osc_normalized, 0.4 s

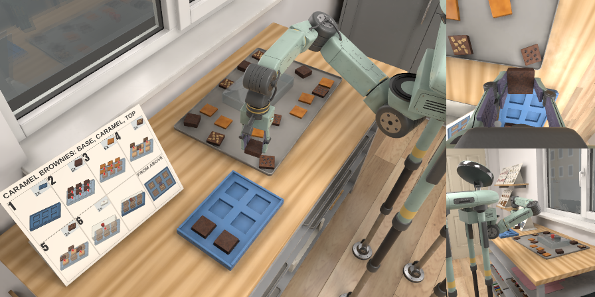R 597 239 122, -1 -1 -100, -100 -1 1, 49. Base. Camera 340 1008 989, 29 -61 -74, -90 -43 0

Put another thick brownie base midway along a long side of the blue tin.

[-0.162, 0.659, 0.000, 0.003, -0.008, -0.172, 0.24, 0.000, 0.000, 0.000]
